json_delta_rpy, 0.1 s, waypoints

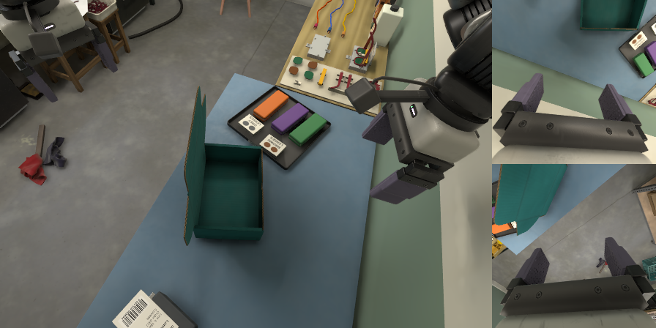R 428 -78 410, 2 18 -98, 89 -45 -6, 94. L 413 415 432, 12 -15 -98, -98 -18 -9, 94. Base. Camera 669 283 723, -52 -12 -85, -35 93 8

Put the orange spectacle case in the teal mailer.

{"right": {"position": {"x": -16.3, "y": -7.9, "z": -14.9}, "rotation": {"roll": 3.3, "pitch": 1.8, "yaw": 5.9}}, "left": {"position": {"x": 6.1, "y": -54.1, "z": -34.6}, "rotation": {"roll": -2.9, "pitch": -10.0, "yaw": -0.6}}}
